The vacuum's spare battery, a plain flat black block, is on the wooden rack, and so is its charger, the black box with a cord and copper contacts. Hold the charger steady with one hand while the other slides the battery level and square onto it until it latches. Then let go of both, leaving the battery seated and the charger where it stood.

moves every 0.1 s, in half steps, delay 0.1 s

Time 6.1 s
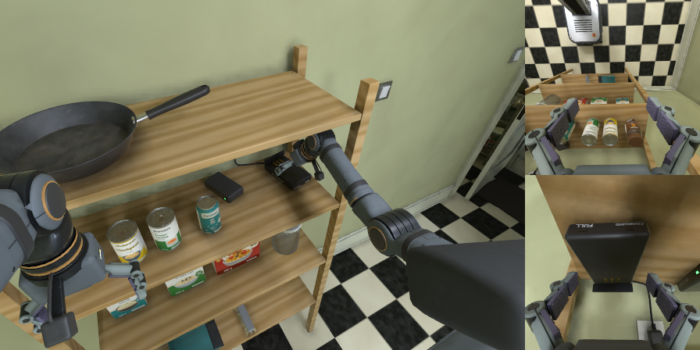C540 R525666453467582547418500443106e576633352 L439611299500600500411500454106e465541222

hold
R506500500
R510502505
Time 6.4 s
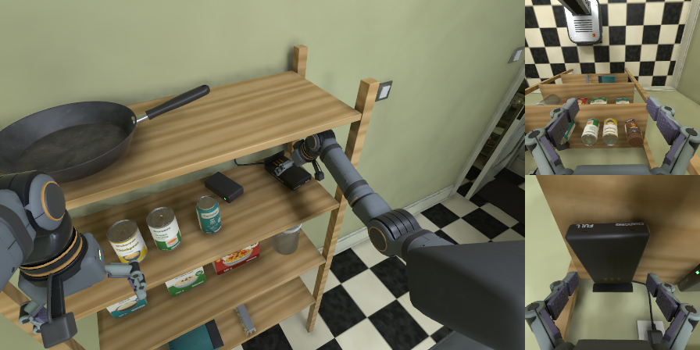C540 R525666453467582547418500443106e576633352 L439611299500600500411500454106e465541222

R509508507
R508516505
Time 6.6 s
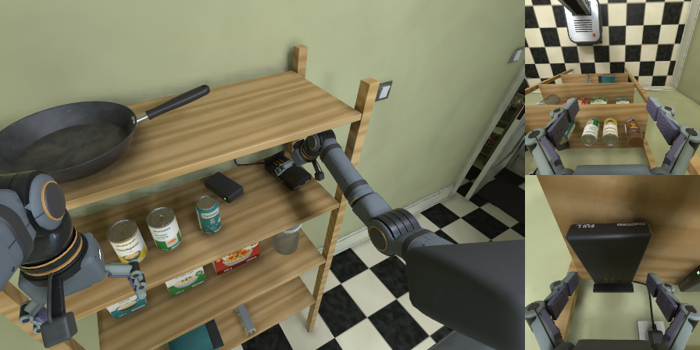C540 R525667453467582547418500443106e576633352 L439611299500600500411500454106e465541222

R504524500
R502526500
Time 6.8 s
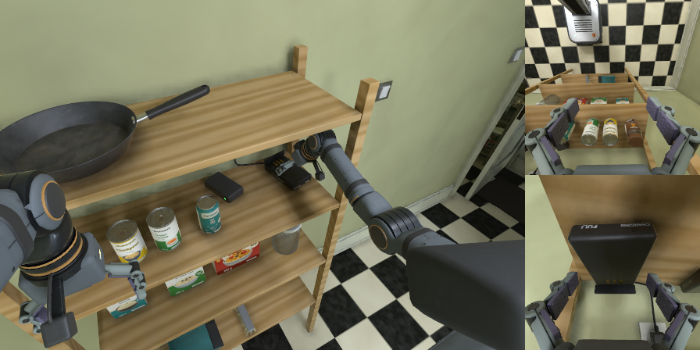C540 R526667454467582547418500443106e576632353 L439611299500600500411500454106e465541222

R502528498
R502526498
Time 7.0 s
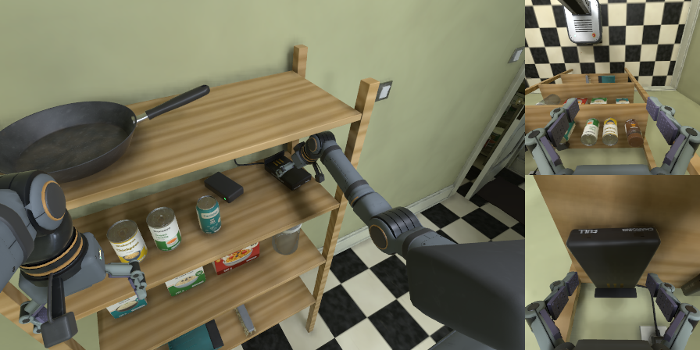C540 R526670455467582547418500443106e576632353 L439611299500600500411500454106e465541222

R502520496
hold
